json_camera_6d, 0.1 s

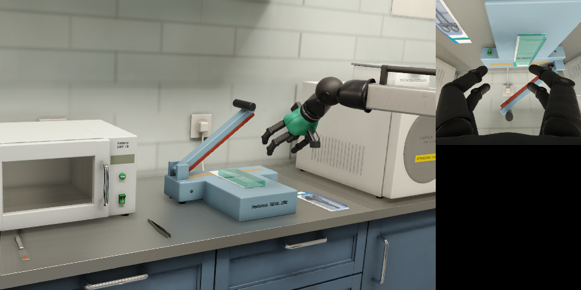R 177 1 1544, -42 55 72, -84 6 -54, 71, tips 18 -43 147, 18 43 147, -18 44 146, -18 -44 146. Camera 486, 6 -98 -20
{"arm": {"position": [0.177, 0.001, 1.544], "rotation": [0.337, 0.832, -0.441, -0.841, 0.056, -0.538], "gripper": 0.071, "thumb": [0.018, -0.043, 0.147], "index": [0.018, 0.043, 0.147], "middle": [-0.018, 0.044, 0.146], "ring": [-0.018, -0.044, 0.146]}}

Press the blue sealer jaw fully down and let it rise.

{"done": true}
